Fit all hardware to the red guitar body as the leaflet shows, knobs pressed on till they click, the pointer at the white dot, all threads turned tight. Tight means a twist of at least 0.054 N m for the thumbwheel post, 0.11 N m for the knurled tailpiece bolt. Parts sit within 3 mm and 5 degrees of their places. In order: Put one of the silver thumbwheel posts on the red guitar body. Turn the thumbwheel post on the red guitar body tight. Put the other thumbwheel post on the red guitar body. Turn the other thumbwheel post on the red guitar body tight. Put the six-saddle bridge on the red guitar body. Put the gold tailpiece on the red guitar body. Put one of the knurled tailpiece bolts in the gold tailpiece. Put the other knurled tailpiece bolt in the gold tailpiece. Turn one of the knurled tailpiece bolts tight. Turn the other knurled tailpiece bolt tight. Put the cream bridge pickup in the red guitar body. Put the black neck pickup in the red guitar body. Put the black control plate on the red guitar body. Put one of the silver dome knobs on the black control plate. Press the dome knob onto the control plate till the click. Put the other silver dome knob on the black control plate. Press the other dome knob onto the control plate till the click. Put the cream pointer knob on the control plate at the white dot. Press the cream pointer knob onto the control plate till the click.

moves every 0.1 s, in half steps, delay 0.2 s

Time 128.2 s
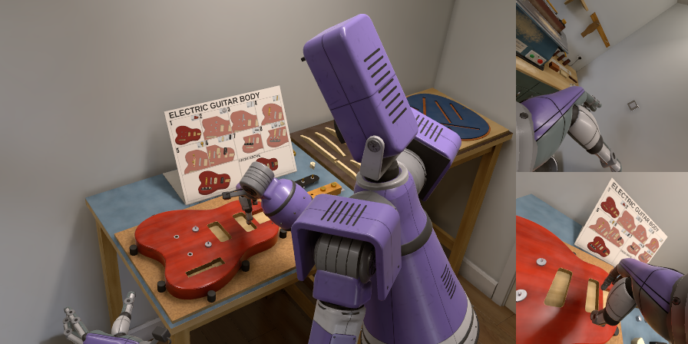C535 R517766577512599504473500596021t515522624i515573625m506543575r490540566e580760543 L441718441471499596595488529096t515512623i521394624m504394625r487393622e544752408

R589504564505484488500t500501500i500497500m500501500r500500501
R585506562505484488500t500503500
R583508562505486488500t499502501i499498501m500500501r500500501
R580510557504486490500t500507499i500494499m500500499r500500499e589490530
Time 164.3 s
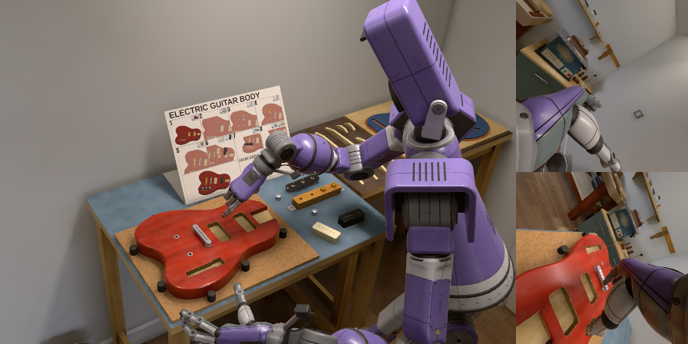C535 R507763584466590529439502421045t515505624i515587625m506544574r490540566e598746619 L494718446446500584583488554096t515512623i521394624m504394625r487393622e602752442

R558500587500512500500t500514500i500488500
R558500585498510500500t500511500i500493500e580478543
R558500585498510498500t500508500i500495500e582474540
R560502585500512498500t500499500e582468538
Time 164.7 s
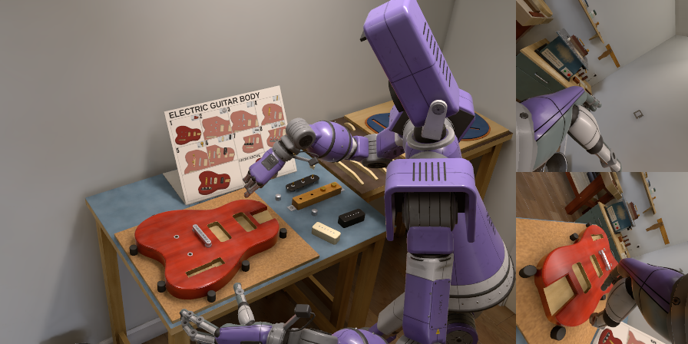C535 R519762600468590531433502426025t515518624i515574625m506544574r490540566e615742630 L494718446446499584583488554096t515512623i521394624m504394625r487393622e602752442

R559504583500512500500t501504499i501491499m500500499r500500499e583464534
R558504585500510500500t500499500i500499500m500500501r500500501e583460526
R558504587500510500500t501506499i501496499m500500499r500500499e581460518
R558506585502512500500t500500501i499502500m500500501r500500501e576466507
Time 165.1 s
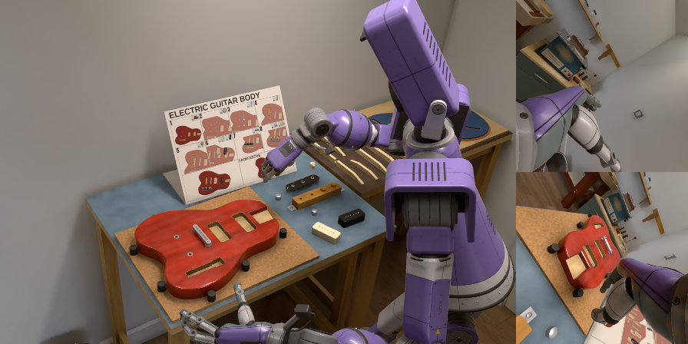C535 R532763618470590532427501431018t515523624i515568625m506544574r490540565e634734637 L494718446446500584583488554096t515512623i521394624m504394625r487393622e602752442

R559508583500512498500t500503500i500497500e568476497
R560506585500510498500t500506499i500493499m500500498r500500498e563482489
R560508587500512500500t500499500i500502500m500500501r499500500
R560508587500512500500t500498500m500500501
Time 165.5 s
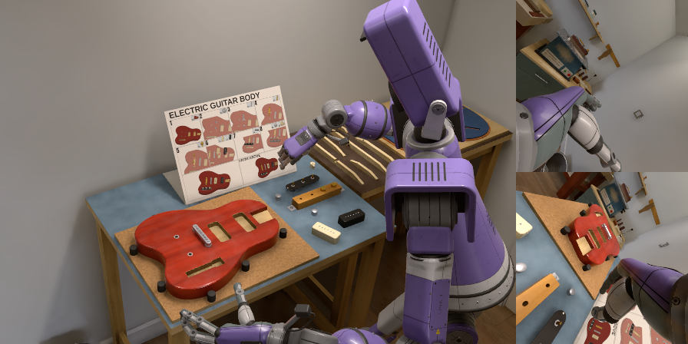C535 R545764637473590534422501437015t515525624i515567625m506543574r490540566e650728636 L494718446446499584583488554096t515512623i521394624m504394625r487393622e602752442

R558510585500512500500r500500501
R558512585502512498500
R558512585502510498500
R554510586500510500500
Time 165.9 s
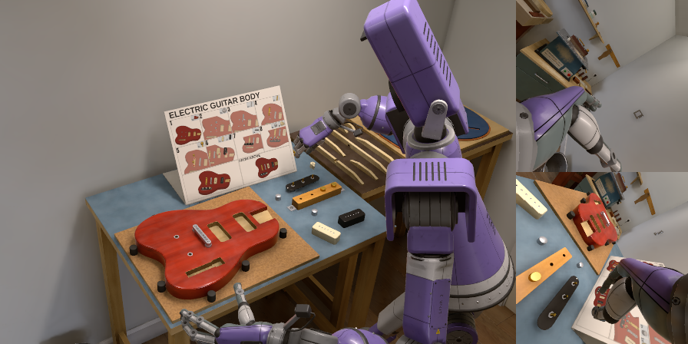C535 R559766656475590536417500444017t515525624i515569625m506543575r490540566e659727632 L494718446446499584583488554096t515512623i521394624m504394625r487393622e602752442

R544512590500512500500
R530516595500512500500
R502516596500512500500
R476518593500512500500
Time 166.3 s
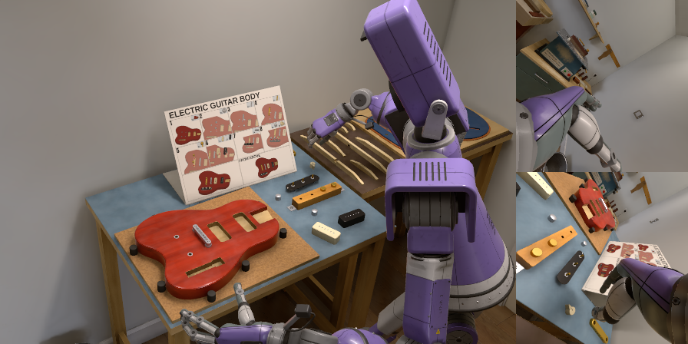C535 R570768675478590538413500451017t515525624i515570625m506543575r490540566e660727632 L494718446446499584583488554096t515512623i521394624m504394625r487393622e602752442

R450520584502510500500
R435524573502508500500
R433528559502506500500
R442530550502506498500
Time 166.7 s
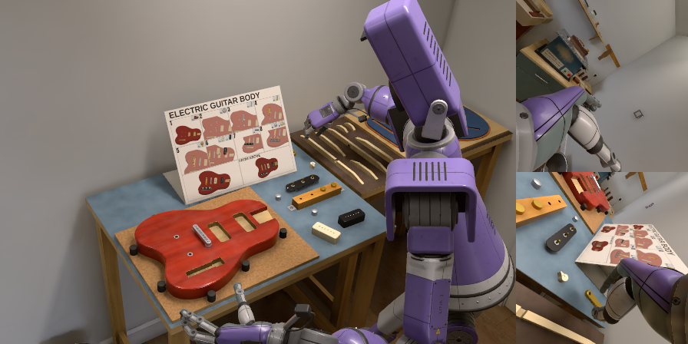C535 R562774696481590539409499458017t515525624i515570625m506543575r490540566e645724641 L494718446445500584583488554096t515512623i521394624m504394625r487393622e602752442

R461532530
R477532515
R490522504
R496506500
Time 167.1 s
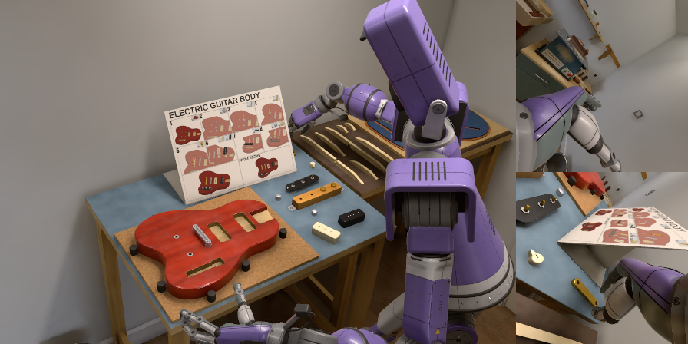C535 R553780704483590540408500461017t515525624i515570625m506543575r490540566e630725643 L494718446445500584583488554096t515512623i521394624m504394625r487393622e602752442

hold
hold
hold
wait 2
R488512495
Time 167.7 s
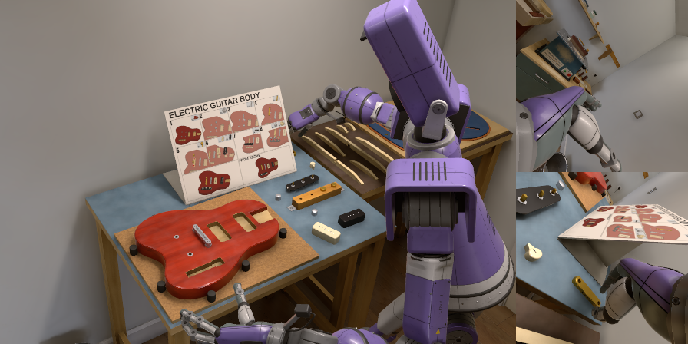C535 R553781704483590540408500461017t515525624i515570625m506543575r490540566e629726643 L494718446445500584583488554096t515512623i521394624m504394625r487393622e602752442

R476524491500498502500
R474532489
R480536491
R490534496
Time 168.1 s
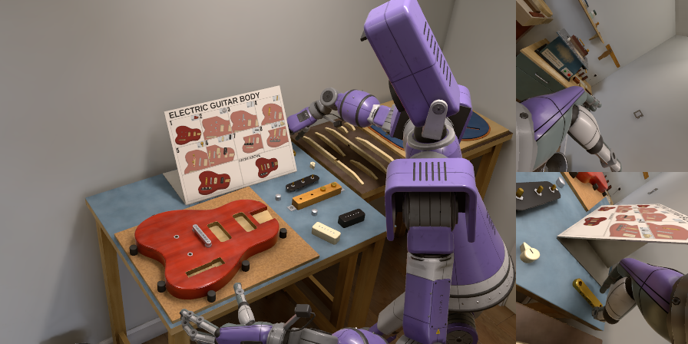C535 R549786703482590540408499460017t515525624i515570625m506543575r490540566e625728642 L494718446445500584583488554096t515512623i521394624m504394625r487393622e602752442

R496526498
R500514500
hold
hold
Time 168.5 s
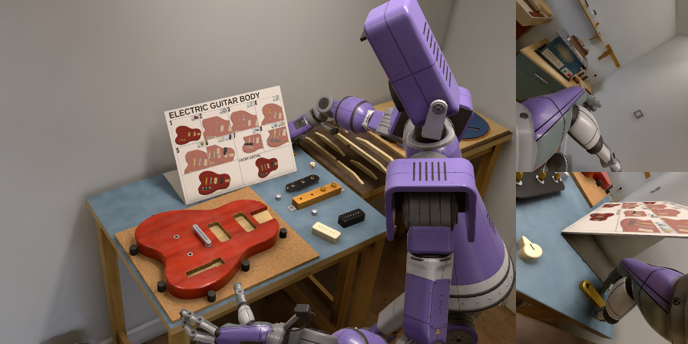C535 R547791702482590540408500460017t515525624i515570625m506543575r490540566e622730641 L494718446445500584583488554096t515512623i521394624m504394625r487393622e602752442

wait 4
Rt500505500i500497500
hold
Ri500497500
Rt500504500i500497500
Ri500497500
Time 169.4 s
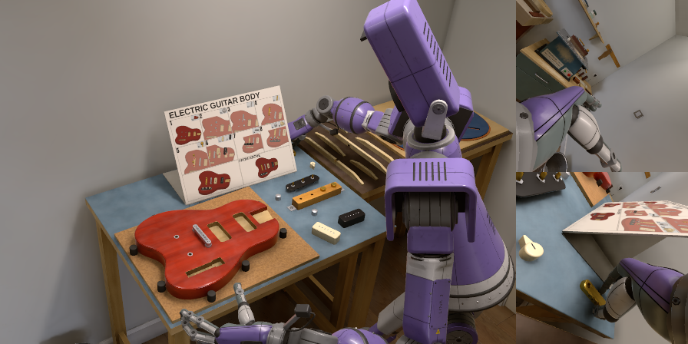C535 R547791702482590540408499460011t515529624i516567625m506543575r490540566e622730641 L494718446445500584583488554096t515512623i521394624m504394625r487393622e602752442

Rt500503500i500497500
Rt500503500i500497500
Rt500504500i500497500
Rt500499500i500496500
Rt500502499i500498499m500500499
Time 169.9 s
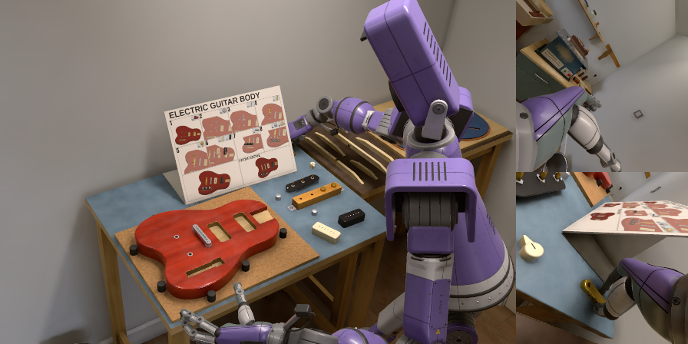C535 R547791702482590540408499460006t515532625i516564625m506543575r490540566e622730641 L494718446445500584583488554096t515512623i521394624m504394625r487393622e602752442

Rt501508498i501493498m500500498r500500498
Rt501514496i501489496m500500497r500500497
Rt501514495i501488496m500500497
Rt501514496i502487496m500500497r500500497
Rt501513496m500500497r500500497
Rm500500497
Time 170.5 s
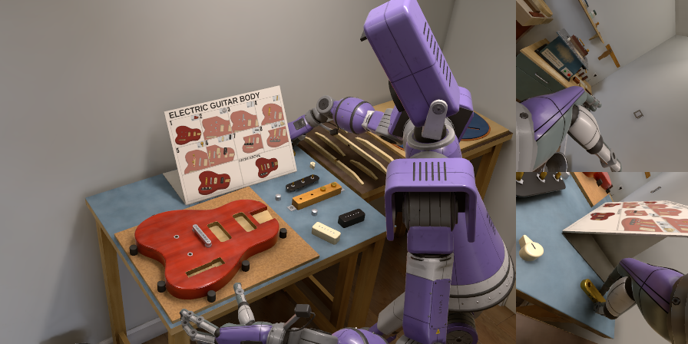C535 R548792702482590540408500460004t515534624i515562625m506544572r490540563e622730641 L494718446445500584583488554096t515512623i521394624m504394625r487393622e602752442

Rm500500497r500500497
R502494500
R504484502m500500497r500501497
R512472507
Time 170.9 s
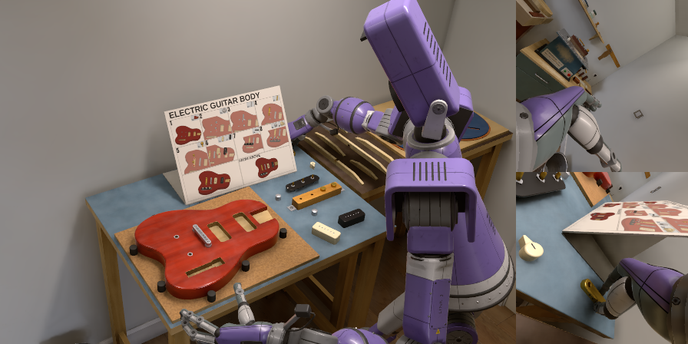C535 R547791702482590540408499460004t515534624i516562625m506544568r490540559e622730641 L494718446445500584583488554096t515512623i521394624m504394625r487393622e602752442

R524464509
R530454501m500500497r500501499
R533446483
R542450460
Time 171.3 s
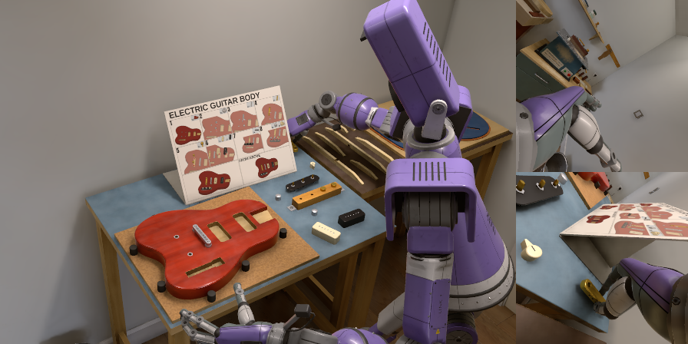C535 R551785703482590540408500460004t515534624i516562625m506544566r490541557e629727642 L494718446445500584583488554096t515512623i521394624m504394625r487393622e602752442

R559462436498498500500m500501499r500501499
R561476421
R550482412500496500500
R528484405
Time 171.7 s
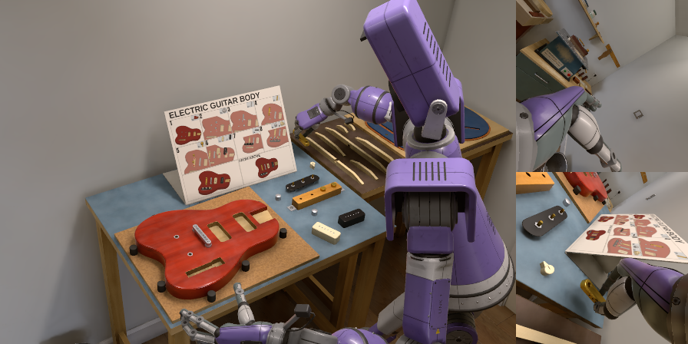C535 R562775693482590540409499459005t515534624i516562625m507544563r490543556e650724639 L494718446446499584583488554096t515512623i521394624m504394625r487393622e602752442

R500486400498498500500
R472490403498498500500
R450490408498496500500
R438490413498496500500
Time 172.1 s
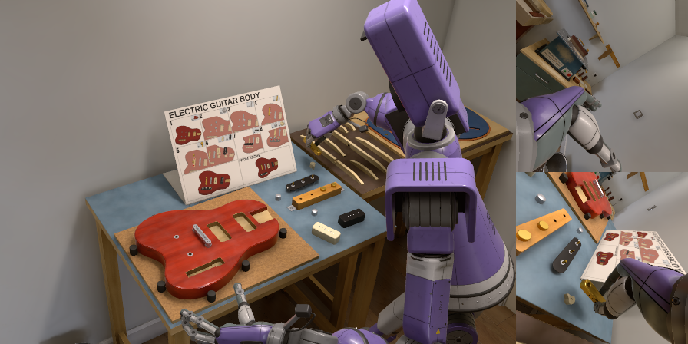C535 R565772672481590540409500457005t515534624i516562625m507545563r490543556e660726632 L494718446445499584583488554096t515512623i521394624m504394625r487393622e602752442

R434490415500496500500
R433492417500496500500e452522510
R431492417
R431492417498496500500
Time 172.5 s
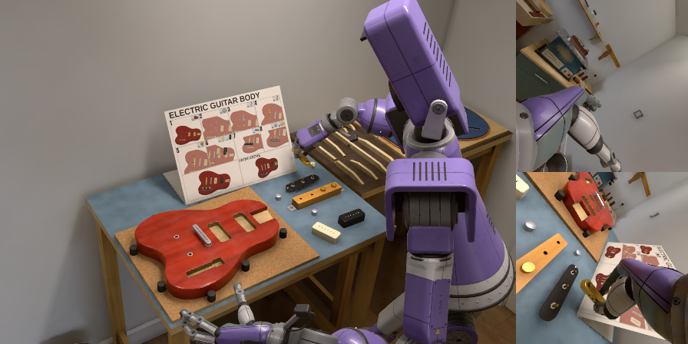C535 R549770651480590539411500455005t515534624i516562625m507545563r490543556e652729635 L494718446445500584583488554096t515512623i521394624m504394625r487393622e602752442

R431492417
R433494419500496502500e427542485
R431496417500496502500e421548473
R432496415e417544468
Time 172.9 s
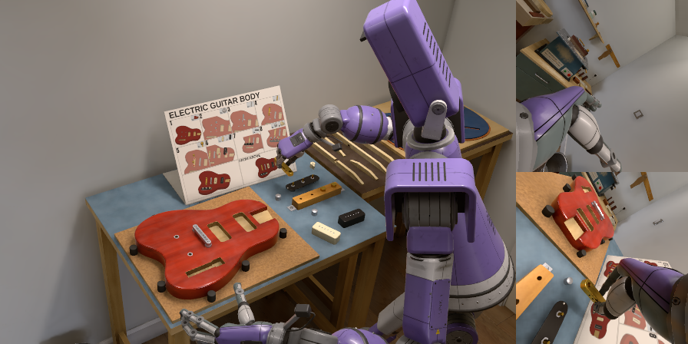C535 R534768633480590539412500453005t515534624i516562625m507545563r490543556e636736635 L494718446445500584583488554096t515512623i521394624m504394625r487393622e602752442

R431494417500496500500e415540464
R435496419
R433496417498496502500
R433496417500496502500
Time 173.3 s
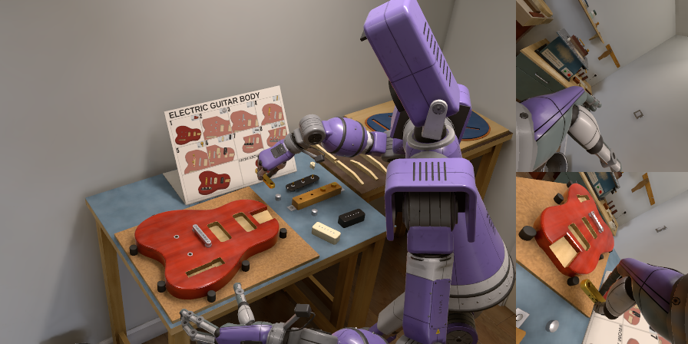C535 R521768617479590538413500451005t515534624i516562625m507545563r490543556e617745627 L494718446445500584583488554096t515512623i521394624m504394625r487393622e602752442

R433498417500496500500
R432498415
R433498419500496502500
R433498417
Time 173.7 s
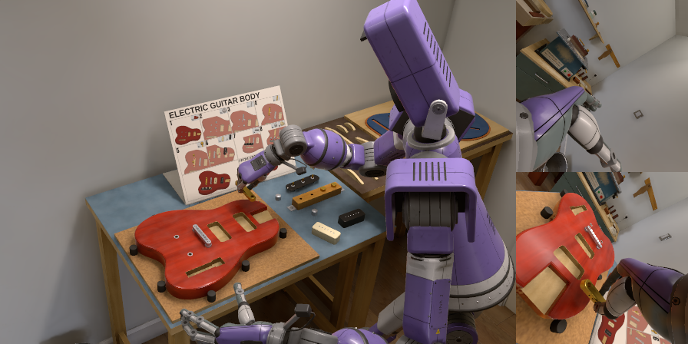C535 R505767599478590538414500449005t515534624i516562625m507545563r490543556e599749616 L494718446445500584583488554096t515512623i521394624m504394625r487393622e602752442

R431500417500496502500
R431500417
R433500417498496500500e432478445
R434502415e430462463
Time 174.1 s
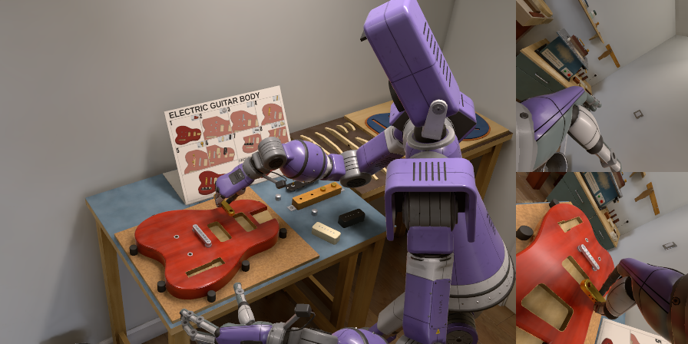C535 R488767579477590537415500447005t515534624i516562625m507545563r490543556e583747602 L494718446445500584583488554096t515512623i521394624m504394625r487393622e602752442

R433506419500498502500e432456463
R437508425500498502500e442462449
R443510429
R456518446
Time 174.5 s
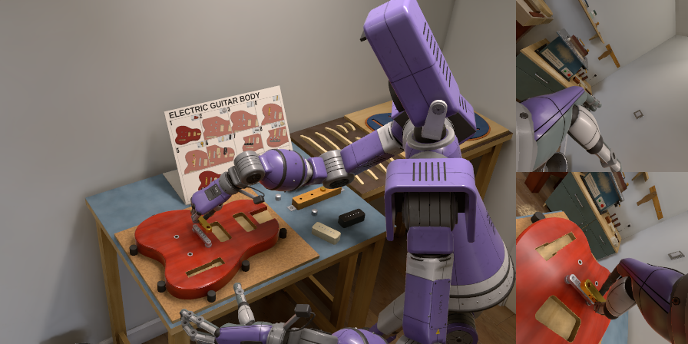C535 R475768563476590537416500445005t515534624i516562625m507545563r490543556e568739592 L494718446445500584583488554096t515512623i521394624m504394625r487393622e602752442

R477528471
R490528490
hold
R500504502
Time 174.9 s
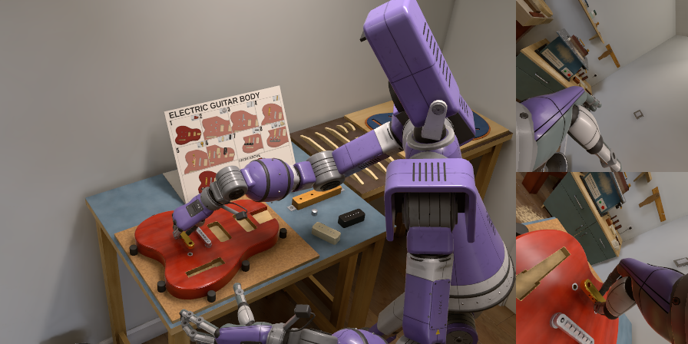C535 R467772553476590537416500445005t515534624i516562625m507545563r490543556e563735584 L494718446445500584583488554096t515512623i521394624m504394625r487393622e602752442

hold
hold
R500500500
hold
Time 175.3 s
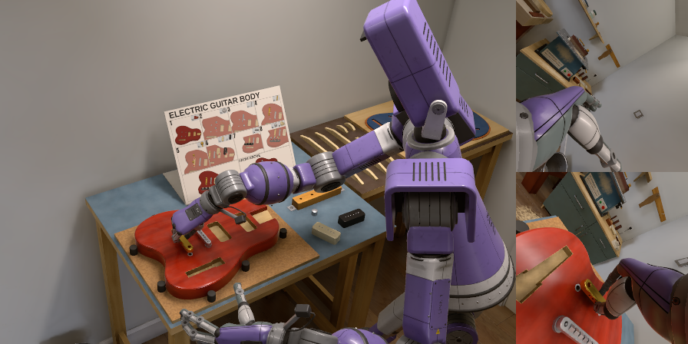C535 R467774553476590536416500445005t515534624i516562625m507545563r490543556e564736584 L494718446445500584583488554096t515512623i521394624m504394625r487393622e602752442

hold
R502502500
R504506500
R504510502
R502510502502502500500
R500508500
R500506498
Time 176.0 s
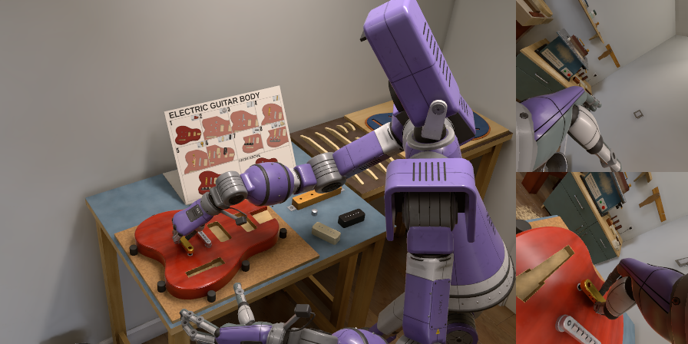C535 R468775553476590536416500445005t515534624i516562625m507545563r490543556e564737584 L494718446445500584583488554096t515512623i521394624m504394625r487393622e602752442

R500506500
R500506500
R500506500
R500504500
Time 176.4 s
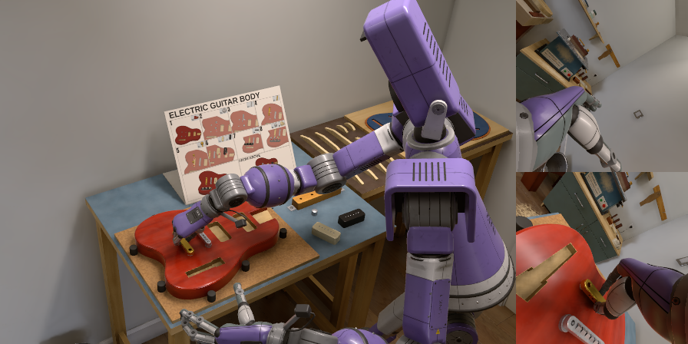C535 R467777553476590537416500446005t515534624i516562625m507545563r490543556e564737583 L494718446445500584583488554096t515512623i521394624m504394625r487393622e602752442

R500504500
hold
hold
hold
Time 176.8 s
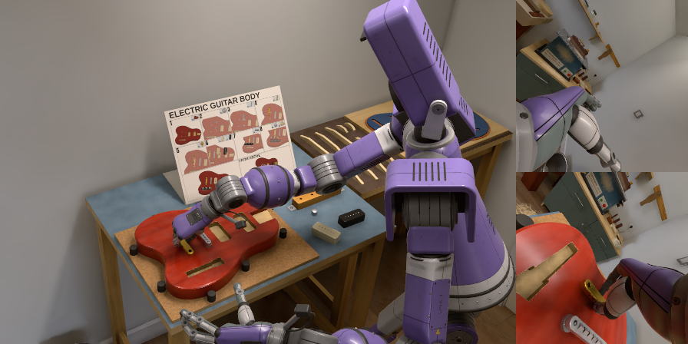C535 R467778553476590537416500446005t515534624i516562625m507545563r490543556e565737583 L494718446445500584583488554096t515512623i521394624m504394625r487393622e602752442

hold
Rt501507498i501494498
Rt501500500i500499500
Rt500499500i500501500
Rt500498500i500502500
Rt500498500i500502500
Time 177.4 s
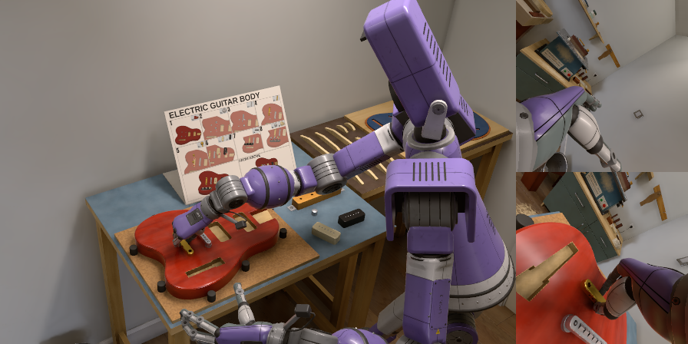C535 R467778553476590537416500446008t515532624i516564625m507545563r490543556e565737583 L494718446445500584583488554096t515512623i521394624m504394625r487393622e602752442

Rt500497500i500503500
Rt500494500i500506500m500499504r500499504
Ri499507500m500499506r500497506
Ri499506500m500500506r500497507
Ri499504500m500500506r500499506
